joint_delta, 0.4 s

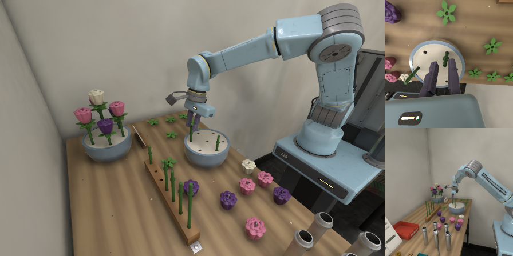R joints -12 44 -60 97 38 72 79, 578 -212 141, 24 5 -97, 23 -97 1, 21. Torso joints 503. Base. Camera 870 260 482, -45 -71 -54, -85 52 3

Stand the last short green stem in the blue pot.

R533517517361460581539500 B500500500
